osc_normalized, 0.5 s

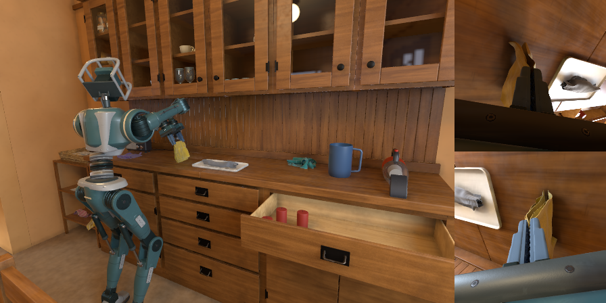R 454 -79 325, 8 -44 -89, -17 88 -45, 3. L 574 -57 325, 8 -46 -89, 16 -87 46, 3. Base. Camera -845 -1265 599, 85 49 -20, 50 -87 -3

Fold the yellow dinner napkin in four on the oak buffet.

[-0.067, 0.348, -0.098, 0.000, 0.000, 0.000, 1.00, -0.064, 0.350, -0.105, 0.000, 0.000, 0.000, 0.91, 0.000, 0.000, 0.000]
